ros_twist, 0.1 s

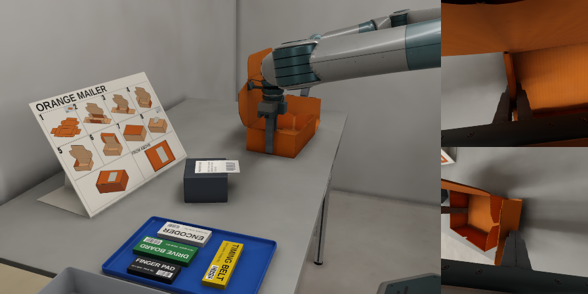R 668 -224 861, -4 57 -82, 6 -82 -57, 0. L 645 118 802, 0 1 -100, 7 -100 -1, 9. Base. Camera 152 1242 1292, 48 -79 -37, -86 -52 -1

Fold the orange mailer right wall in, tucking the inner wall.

right_twist: {linear: {x: -0.013, y: 0.111, z: 0.014}, angular: {x: -0.06, y: -0.06, z: -0.01}}
right_gripper: {position: 0.040}
left_twist: {linear: {x: 0.000, y: 0.000, z: 0.000}, angular: {x: 0.00, y: 0.00, z: 0.00}}
left_gripper: {position: 0.008}
cmd_vel: {linear: {x: 0.000, y: 0.000}, angular: {z: 0.00}}
